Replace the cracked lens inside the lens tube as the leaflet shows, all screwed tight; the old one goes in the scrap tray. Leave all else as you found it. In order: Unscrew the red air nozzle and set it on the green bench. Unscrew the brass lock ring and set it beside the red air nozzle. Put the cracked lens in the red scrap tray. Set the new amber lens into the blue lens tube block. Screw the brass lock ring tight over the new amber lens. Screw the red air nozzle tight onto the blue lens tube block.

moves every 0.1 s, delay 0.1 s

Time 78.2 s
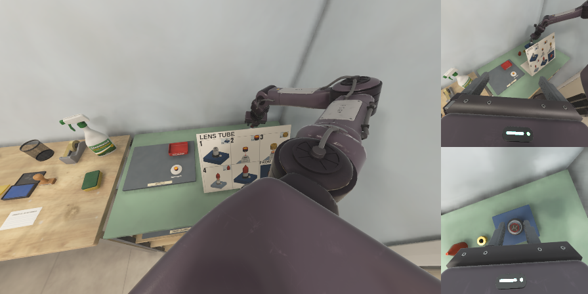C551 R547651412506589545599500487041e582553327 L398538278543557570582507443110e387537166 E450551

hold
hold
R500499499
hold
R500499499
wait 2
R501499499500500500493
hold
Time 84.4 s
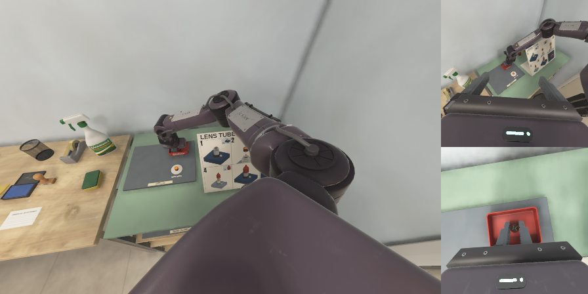C551 R438670384496588547600500509019e505570340 L399538278543557570582507443110e387537166 E450551

hold
R501500499500500500515
hold
hold
hold
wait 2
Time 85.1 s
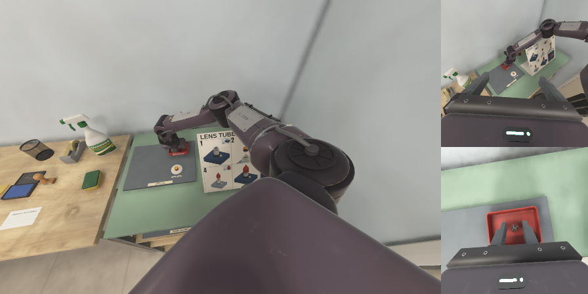C551 R438670384496588547600500509034e504570340 L399538278544557570582507443110e387537166 E450551

R501496499
R501486500
R502475497
R502470485
R503472470
R503483456
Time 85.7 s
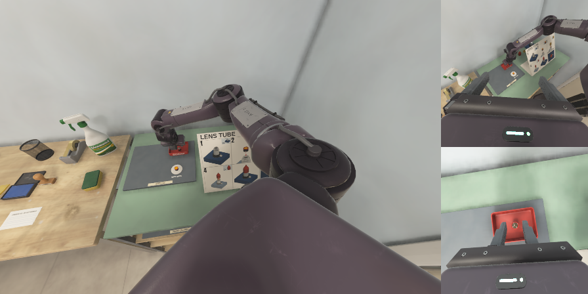C551 R438661381496588547600500509034e508565342 L399538278544557570582507443110e387537166 E450551

R504495448499501499500
R503503446
R502508451499500499500e487505495
R502515468
R502519486
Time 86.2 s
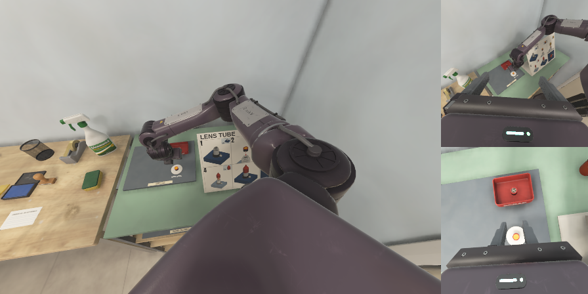C551 R439659355496589546600500508034e507566342 L399538278544557570582507443110e387537166 E450551

R502514496
R502506499
hold
hold
hold
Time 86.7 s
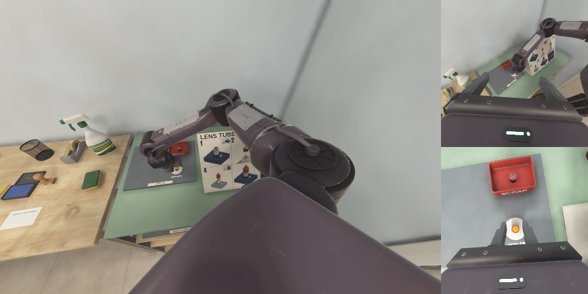C551 R439665351497589546600499508034e504569340 L399538278543557570582507443110e387537166 E450551

hold
R501505498
R502511495500500501500
R502512496
R502509498
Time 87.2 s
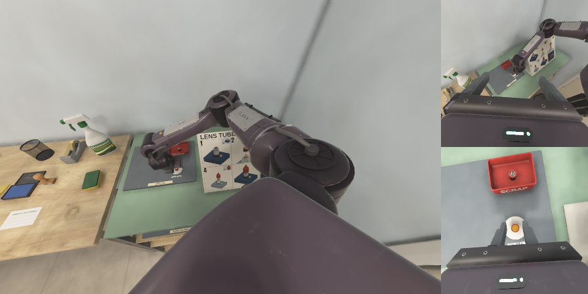C551 R439667350496589546600500508034e504570340 L399538278543557570582507443110e387537166 E450551

R501505500
hold
hold
hold
R501499499500500500493
hold
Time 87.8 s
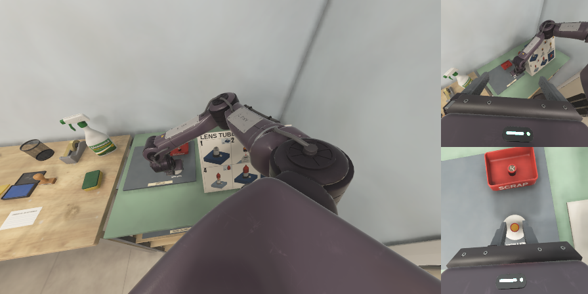C551 R439670350496589546600500508034e504571340 L399538278544557570582507443110e387537166 E450551

hold
R501500500500500500493
hold
R502499499500500500493
hold
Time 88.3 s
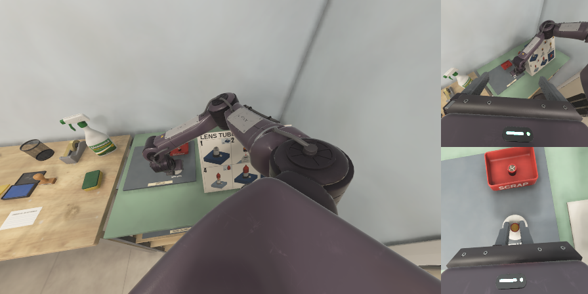C551 R439670350496589546600500508020e504571339 L399538278544557570582507443110e387537166 E450551

R501499500
R501493501500500500493
R501482501
R500470505
R500461512
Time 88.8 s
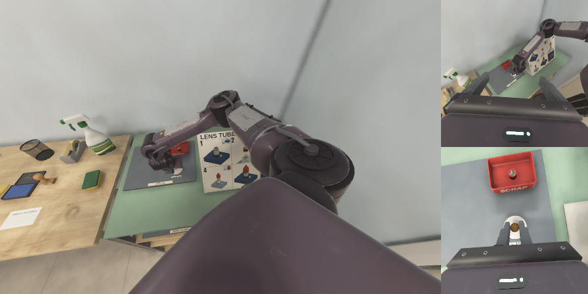C551 R439665351496589546600500509019e505570340 L399538278544557570582507443110e387537166 E450551

R499461523
R498468537
R498476545
R498481548
R501484548500500501500
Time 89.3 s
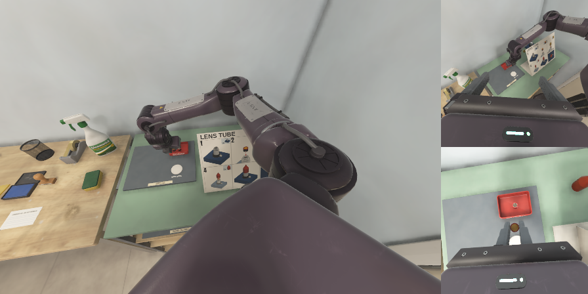C551 R438648369497589545600500508019e509561344 L399538278543557570582508443110e387537166 E450551

R509485547
R521486543500501501500e514491504
R533489537500502500500e522491506
R541493530500502500500e528496505
R547496523500503500500e534496505
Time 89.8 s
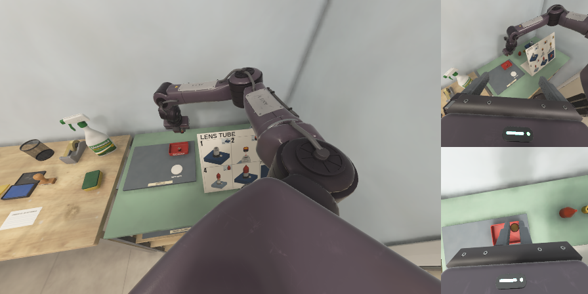C551 R448641393497589545600500506019e518556346 L399538278543557570582508443110e387537166 E450551

R550497518500503500500
R551499513500503500500
R551500510500503500500
R552501508500503500500
R552501507500503500500
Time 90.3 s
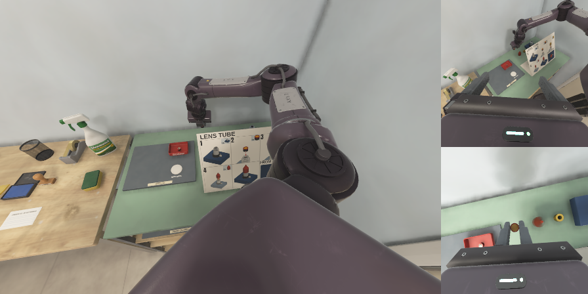C551 R476640401499589545600500501019e541554346 L399538278543557570582508443110e387537166 E450551

R552501506500503500500
R552501506500502500500
R552500507500502500500
R552500507500503500500
R551500507500503500500
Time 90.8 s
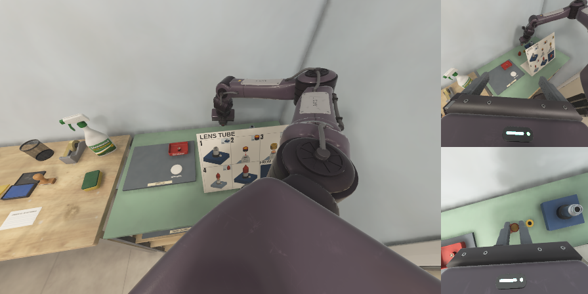C551 R505641406502589545600500496019e563554340 L398538278543557570582508443110e387537166 E450551

R551501507500503500500
R551501507501503500500
R551501506501503500500
R550501506500503500500
R543503505500502500500
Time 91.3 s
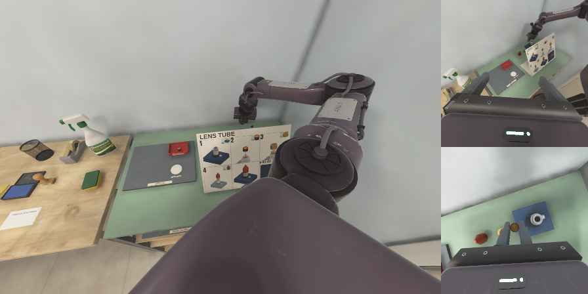C551 R533642410504589545599500490019e579553329 L398538278543557570582508443110e386537166 E450551

R532506504
R521508502501501499500
R512510501
R506509500500501500500
R502505498
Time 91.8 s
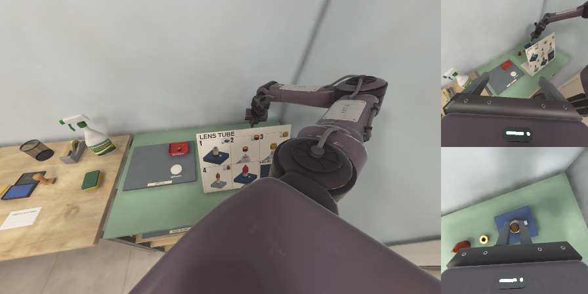C551 R547647412506589545599500488019e583552326 L398538278543557570582507443110e386537166 E450551

R500502498
R500501498
R500501498
R500500499
hold
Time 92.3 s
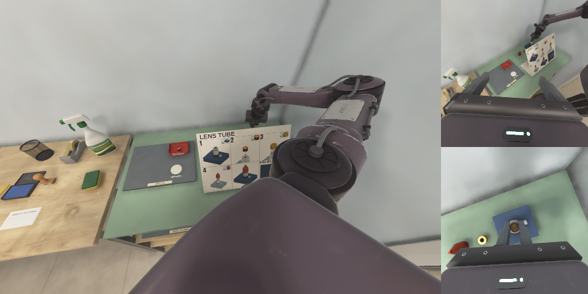C551 R547649412506589545599500487019e582552326 L398538278543557570582508443110e386537166 E450551

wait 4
R499498498
hold
hold
R500499498
hold
hold
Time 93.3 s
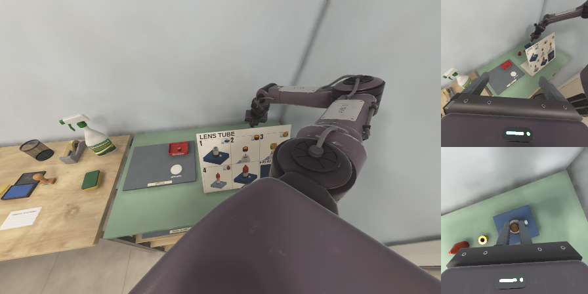C551 R546649412506589545599500487019e582552326 L398538278543557570582508443110e386537166 E450551

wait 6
R500501499
R500503499
R500504499
R500503499
hold
